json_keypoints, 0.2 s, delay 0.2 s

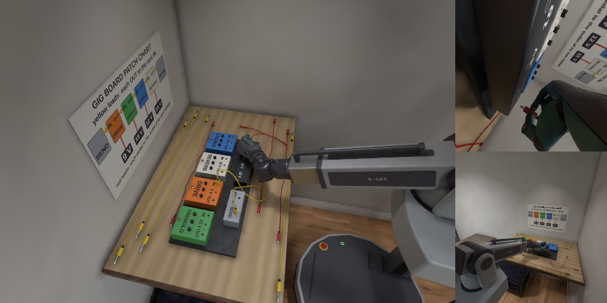R 654 -205 105, -5 -96 -28, 100 -5 -1, 0, tips 19 38 104, 19 58 104, 7 33 70, -7 28 64, -17 31 57. Base. Camera 468 597 902, 24 -65 -72, -94 -34 -1
{"arm": {"points": [660.6, -90.1, 138.6, 644.2, -204.7, 105.6, 664.2, -205.8, 105.4], "thumb": [18.9, 38.2, 104.0], "index": [18.9, 58.1, 103.8], "middle": [7.0, 32.6, 69.9], "ring": [-7.4, 28.3, 64.0], "little": [-16.7, 30.8, 56.7]}, "base": [0.0, 0.0, 0.000]}

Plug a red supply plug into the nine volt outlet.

{"arm": {"points": [661.0, -86.8, 139.3, 645.0, -201.5, 106.3, 665.0, -202.5, 106.1], "thumb": [19.8, 45.5, 99.1], "index": [20.0, 53.2, 101.8], "middle": [6.9, 32.6, 70.2], "ring": [-7.7, 28.5, 62.3], "little": [-16.0, 30.9, 57.5]}, "base": [0.0, 0.1, 0.000]}
